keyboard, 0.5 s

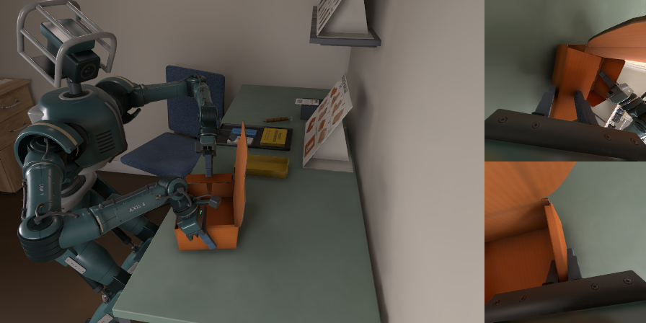R -85 703 772, 44 90 2, 4 0 -100, 9. L -111 645 1037, 3 77 -64, 2 -64 -77, 37. Base. Camera 1506, 0 50 87, 100 0 0

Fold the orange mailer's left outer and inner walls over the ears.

R> x5 L> d12 f33 s26 i31 q8 l18 x3
